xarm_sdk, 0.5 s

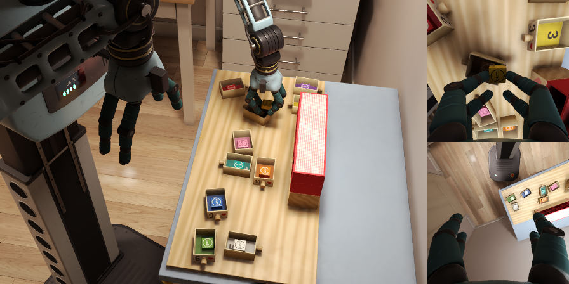R 335 -92 1312, 0 0 -100, 0 100 0, 112, tips 19 -66 131, 19 66 131, -19 66 131, -19 -66 131. L 290 452 877, 6 2 -100, 96 27 6, 24, tips 19 20 131, 19 -21 131, -19 -16 130, -19 17 130. Base. Camera 718 -492 1873, -36 56 -74, 85 53 -1
right.set_servo_cartesian([335.3, -92.4, 1312.5, 180.0, -0.2, -180.0])
right.set_gripper_position(850)
right.move_thumb(18.6, -65.8, 131.2)
right.move_index(18.6, 65.7, 131.2)
right.move_middle(-18.6, 65.7, 131.2)
right.move_ring(-18.6, -65.7, 131.2)
left.set_servo_cartesian([290.0, 452.1, 877.5, 176.3, 0.0, 105.9])
left.set_gripper_position(183)
left.move_thumb(18.7, 19.6, 131.3)
left.move_index(18.6, -20.6, 131.0)
left.move_middle(-18.6, -16.4, 129.8)
left.move_ring(-18.6, 16.7, 129.8)
base.move(0.0, 0.0, 0.0)

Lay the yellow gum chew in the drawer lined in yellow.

right.set_servo_cartesian([335.7, -92.2, 1312.4, 179.9, -0.2, -180.0])
left.set_servo_cartesian([367.7, 541.5, 877.8, 175.1, -0.3, 112.4])
left.set_gripper_position(69)
left.move_thumb(18.7, 15.7, 130.4)
left.move_index(18.6, -14.1, 129.3)
left.move_middle(-18.6, -16.0, 129.7)
left.move_ring(-18.6, 16.3, 129.7)
base.move(0.1, -0.1, 0.0)
